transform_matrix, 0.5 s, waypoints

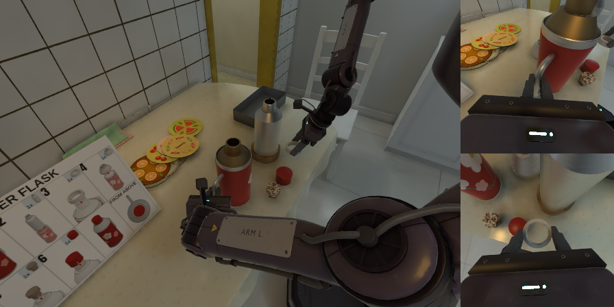R 338 -232 120, 42 -3 -91, -7 -100 0, 57. L 569 16 127, 13 -87 -47, -99 -14 0, 11. Base. Camera 415 413 689, 17 -70 -70, -98 -20 -4
right matrix: 0.904 -0.072 0.422 0.338 -0.065 -0.997 -0.029 -0.232 0.423 -0.001 -0.906 0.120; gripper: 0.057
left matrix: 0.067 -0.989 0.128 0.569 -0.470 -0.145 -0.871 0.016 0.880 -0.002 -0.475 0.127; gripper: 0.011
base: 0.000 0.000 0.000

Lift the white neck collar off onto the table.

right matrix: 0.897 -0.136 0.421 0.306 -0.124 -0.991 -0.056 -0.260 0.425 -0.002 -0.905 0.031; gripper: 0.048
left matrix: 0.064 -0.990 0.123 0.570 -0.466 -0.139 -0.874 0.017 0.882 -0.001 -0.470 0.127; gripper: 0.000
